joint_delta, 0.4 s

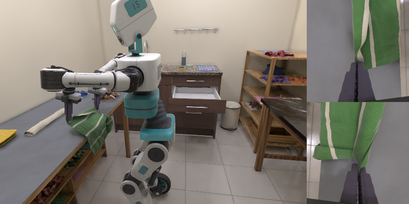R joints 94 41 -106 118 -105 75 -9, 431 -149 833, 20 -1 -98, 98 -1 20, 4. L joints 103 41 -105 114 85 -76 -17, 459 157 890, 20 -1 -98, -98 0 -20, 3. Torso joints 321. Base. Camera -192 1058 1351, 14 -93 -35, -99 -15 -2

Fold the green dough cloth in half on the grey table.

R484463514368499473413498 L470451511355486524413498 B500500500
